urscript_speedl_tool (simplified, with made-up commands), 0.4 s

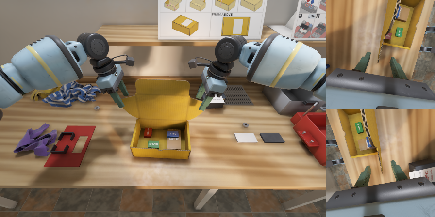R 145 380 411, -23 97 0, 0 0 100, 57. L -156 379 426, 24 97 -2, -8 -1 -100, 56. Base. Head 0 46. Camera 572, 0 71 70, 100 0 0

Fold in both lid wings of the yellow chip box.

right: speedl(in_tool([0.000, -0.001, 0.018, 0.00, 0.00, 0.00]), a=5)
right: rq_move(123)
left: speedl(in_tool([-0.001, 0.002, 0.017, 0.00, 0.00, 0.00]), a=5)
left: rq_move(125)
set_base([0.000, 0.000, 0.000])
set_head([0.00, 0.00])
